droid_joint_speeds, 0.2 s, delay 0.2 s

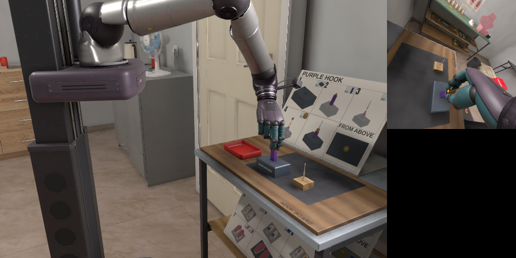R joints 22 81 53 88 85 -87 -24, 544 -2 101, 0 1 -100, -2 -100 -1, 7, tips 15 35 124, 24 58 126, 5 57 124, -10 42 56, -22 41 51. Torso joints 806. Base. Camera 274 -898 461, 3 95 -32, 100 -4 -3

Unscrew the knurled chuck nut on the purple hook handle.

[0.45, -0.28, -0.31, 0.54, -1.31, 1.25, -1.05, 1.00, 0.000, 0.000, 0.000, 0.000, 0.000, 0.000, 0.000, 0.000, 0.000, 0.000, 0.000, 0.000, 0.000, 0.000, 0.000, -0.004, 0.000, 0.000, 0.00]
